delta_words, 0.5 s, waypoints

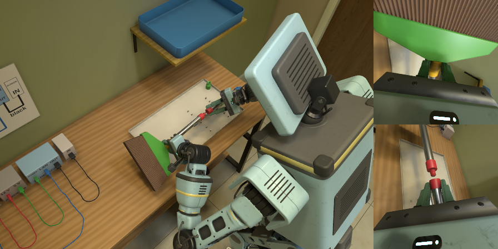R 175 1123 892, -85 51 -13, -49 -69 54, 25. L -14 1121 696, -56 63 54, -45 -78 45, 26. Base. Camera 1285, 5 81 58, 100 -6 0

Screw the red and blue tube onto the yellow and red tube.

R right 6 down 1 away 2 tipaway 19 cw 1 tipleft 19 close 25 L up 1 tipaway 0 close 26 B500500500
